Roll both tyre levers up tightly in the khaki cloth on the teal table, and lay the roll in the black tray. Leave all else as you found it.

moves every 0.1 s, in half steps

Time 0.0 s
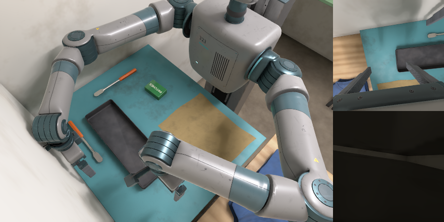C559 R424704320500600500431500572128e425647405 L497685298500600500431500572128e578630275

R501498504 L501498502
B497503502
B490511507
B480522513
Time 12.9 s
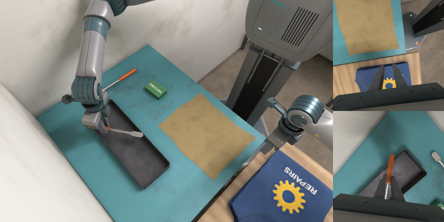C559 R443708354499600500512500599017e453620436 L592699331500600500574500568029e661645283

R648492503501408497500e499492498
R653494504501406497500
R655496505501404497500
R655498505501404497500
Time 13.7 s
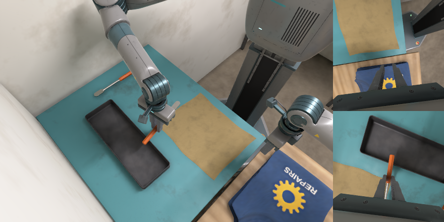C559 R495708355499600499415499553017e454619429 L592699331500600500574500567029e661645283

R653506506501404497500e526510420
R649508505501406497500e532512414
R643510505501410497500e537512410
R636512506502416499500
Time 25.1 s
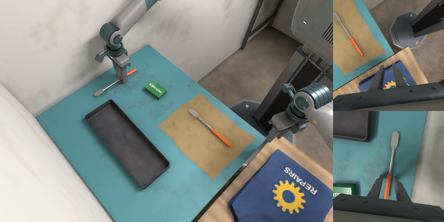C559 R447722428500600500434500575038e510625479 L601699342500600500594500535029e646645271

hold
hold
R503498501500500500462
hold
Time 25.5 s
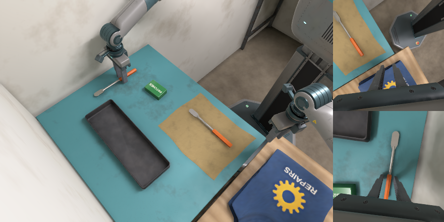C559 R447723428500600500434500575023e510626479 L601699342500600500594500535029e646645271

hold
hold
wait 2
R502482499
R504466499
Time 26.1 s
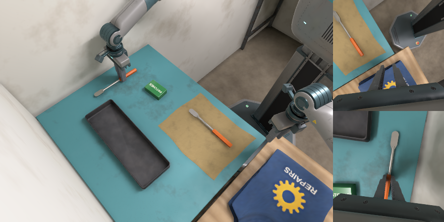C559 R447722428500600500434500575017e510626479 L601699342500600500594500535029e646645271

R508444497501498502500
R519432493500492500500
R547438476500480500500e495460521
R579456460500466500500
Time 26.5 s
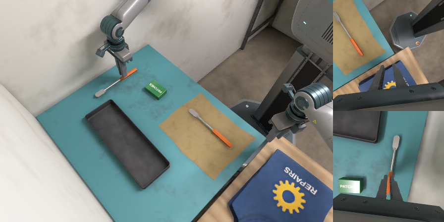C559 R452712426499600500429500570000e510620483 L601699342500600500594500535029e646645271

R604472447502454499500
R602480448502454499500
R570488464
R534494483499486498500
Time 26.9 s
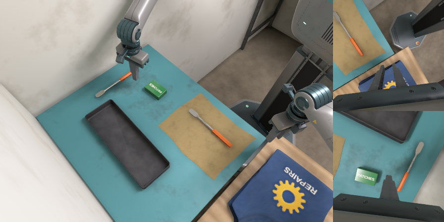C559 R466709418499600501415499552000e510616487 L601699342500600500594500535029e646645271

hold
hold
R499498503500502500500
R484492510500508500500
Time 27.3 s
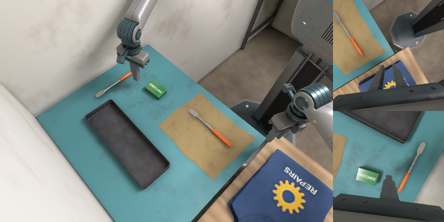C559 R466709418500600500415500552000e510616488 L601699342500600500594500535029e646645271

R465490521500518500538
R439492537500528500500
R422500548500536500500
R425508546500532500500
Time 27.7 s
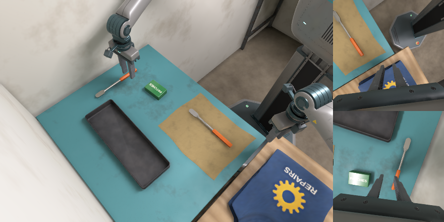C559 R456708424500600500425500566038e510617487 L601699342500600500594500535029e646645271

R441514537500524500500
R461512523501514502500
R478508515499510503500
R490504508
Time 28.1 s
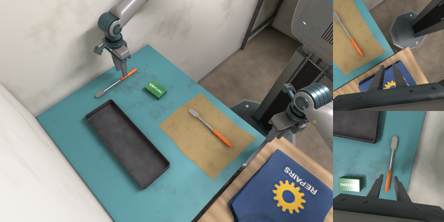C559 R449711428500600500431500572038e510619484 L601699342500600500594500535029e646645271

hold
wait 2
R502498499
hold
hold
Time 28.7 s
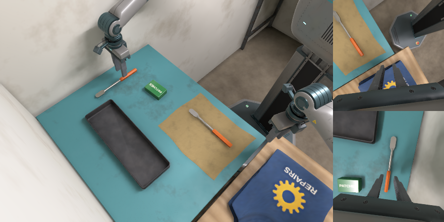C559 R448711428500600500431500573038e510620484 L601699342500600500594500535029e646645271

R502508499
R502522499
R502538499
R501546497e500526470
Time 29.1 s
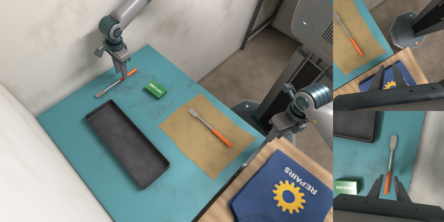C559 R448716428500600500431500573038e510622482 L601699342500600500594500535029e646645271

R502546499
R502538499
R503524501
R502512499
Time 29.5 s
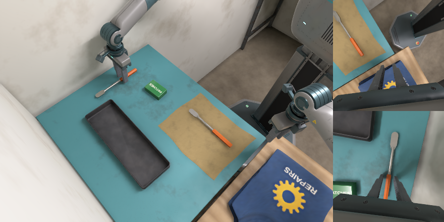C559 R448722428500600500431500573038e510625480 L601699342500600500594500535029e646645271

hold
hold
R503498501
R503498501500500500462
hold
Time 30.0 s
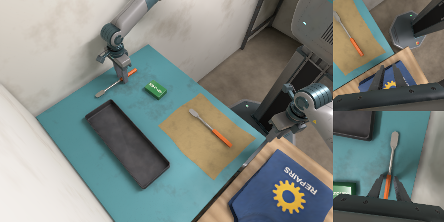C559 R448723428500600500431500573026e510626480 L601699342500600500594500535029e646645271

hold
hold
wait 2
R503482501
R504466501
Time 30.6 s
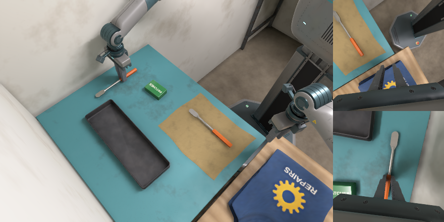C559 R448722428500600500431500573017e510626480 L601699342500600500594500535029e646645271

R508444497500498500500
R518434491500492500500
R546438475500480500500
R577454461500466500500e498466524
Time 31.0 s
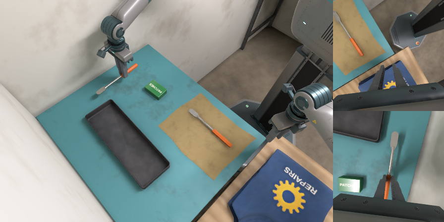C559 R452712426499600500426500568017e510620484 L601699342500600500594500535029e646645271

R604470447500456500500
R618478440502450499500
R628484432501444497500
R635488427499440498500e497494486
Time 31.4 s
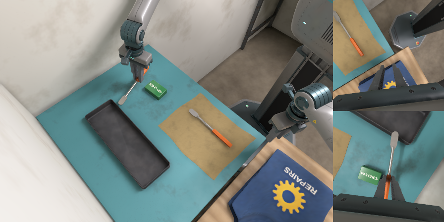C559 R472709415499600500409499542017e510616488 L601699342500600500594500535029e646645271

R643490424499438498500e496496476
R646494423499436498500e495494468
R650498422499434498500e493498451
R650502422499434498500
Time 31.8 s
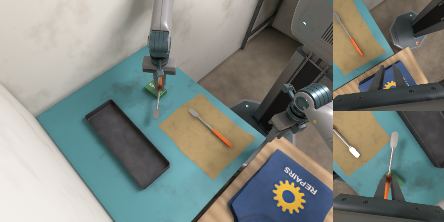C559 R497708402499600500400499505017e509615484 L601699342500600500594500535029e646645271

R650506420499434498500
R646510423501436497500
R640514428499438498500
R633516432500442500500e502514408
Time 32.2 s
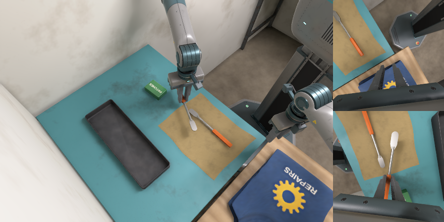C559 R521710389500600500405500468017e509617471 L601699341500600500594500535029e646645271

R623518436500446500500
R615518441500450500500
R602516448499456498500
R586514456499462498500
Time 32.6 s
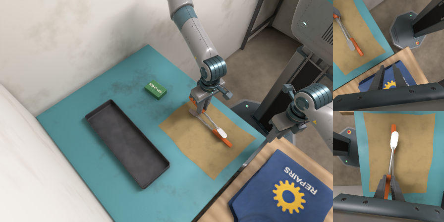C559 R540714378500600500419500442017e510620455 L601699341500600500594500535029e646645271

R565510468499472498500
R544506480500482500500
R523502492498490501500
hold
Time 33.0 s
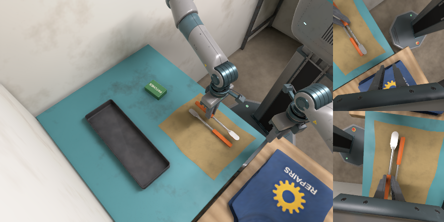C559 R547715375500600500426500433017e512622447 L601699341500600500594500535029e646645271

R503498501
hold
hold
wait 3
R499498504
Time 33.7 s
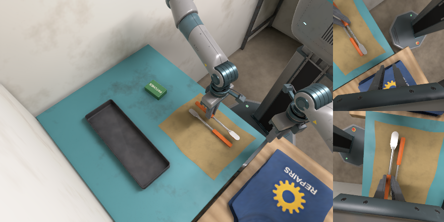C559 R548715375500600500426500433017e512622447 L601699341500600500594500535029e646645271

hold
hold
hold
hold
R501508502
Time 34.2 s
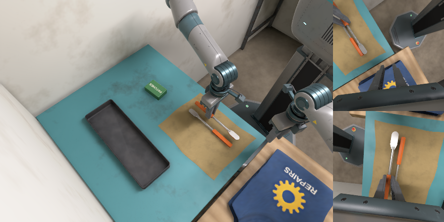C559 R547715375500600500426500433017e512622448 L601699341500600500594500535029e646645271

R501518502
R501530502
R501534502
R501528504
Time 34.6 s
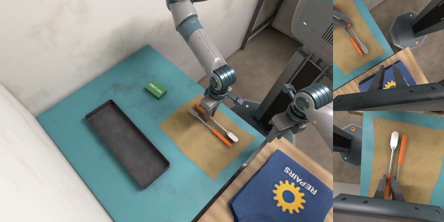C559 R547721375500600500426500433017e512625447 L601699341500600500594500535029e646645271

R501518504500500500510
R501508502500500500509
hold
hold
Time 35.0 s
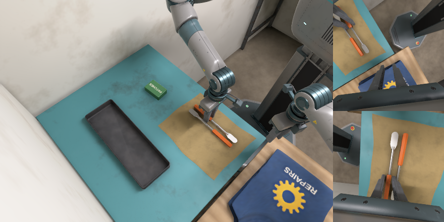C559 R547722375500600500426500433026e513627447 L601699341500600500594500535029e646645271

hold
hold
hold
R501484504 L496504508500492500500
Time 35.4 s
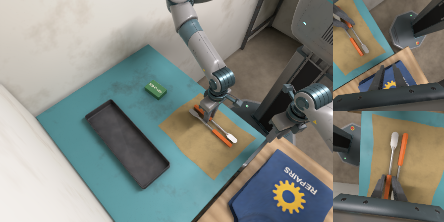C559 R547723375500600500426500433026e513627447 L601699341500600500594500535029e646645271

R501472508 L488512515500484500500
R496460529e490470525 L479522525500474500500
R490460555500500500503e484466550 L473530531500466500500e464522524
R484468589e482468583 L468534535498460501500e459526528
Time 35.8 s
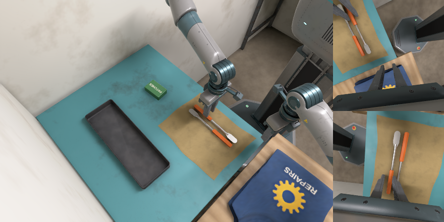C559 R546716380500600500426499433029e511623451 L597704345500600501587499549029e642648274

R481480611 L467534538498460501500
R481496616 L469536537498464501500
R483512606 L472538534500472500500
R489528581 L476542528
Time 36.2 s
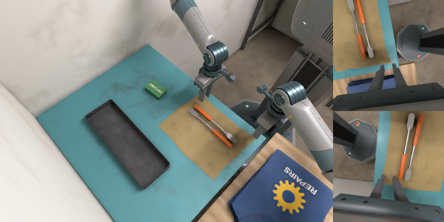C559 R543716399500600499426499433029e509620470 L592710351500600500575500566029e636654279

R494536553 L477544523501492502500
R497534527 L482548520
R500528511 L486548514
R501516504 L493544509
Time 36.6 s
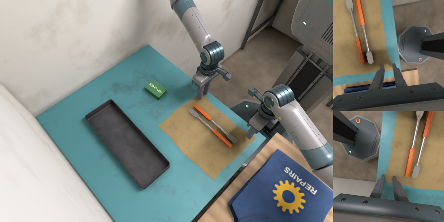C559 R542722404500600500426500433029e510624476 L588719354500600500574500568029e634659283

L498538505
hold
L503510501
hold
